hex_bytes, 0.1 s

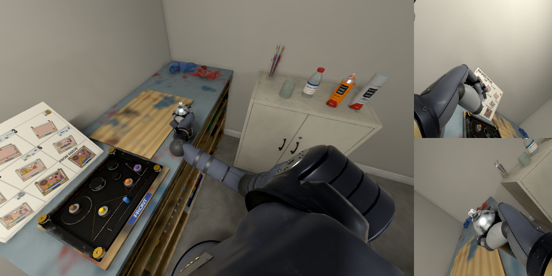R -135 463 584, -55 4 83, 83 -6 55, 31, tips 11 24 122, 20 75 124, 4 66 124, -12 70 121, -28 102 103. L -484 361 -123, 1 -9 100, 97 24 1, 0, tips 21 -44 81, 17 -48 125, 6 -43 75, -10 -40 66, -22 -39 60. Base. Head -40 49. Camera 1498, 0 75 66, 100 0 0

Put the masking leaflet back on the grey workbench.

7DB7F880880E81881FD3D800800800800800800800800800800800800800800800800800800800800800FFF800800800800800800800800800800800800800800800800800800800800
